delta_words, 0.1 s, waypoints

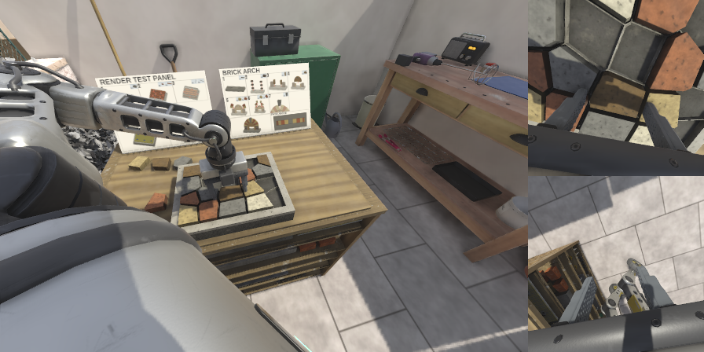R 490 290 -68, 0 100 -1, 13 -1 -99, 58. L -101 410 321, 0 100 0, 94 0 33, 79. Base. Head 37 47. Camera 498, 0 73 68, 100 0 0

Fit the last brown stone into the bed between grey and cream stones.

L left 1 up 9 away 1 ccw 1 E498500
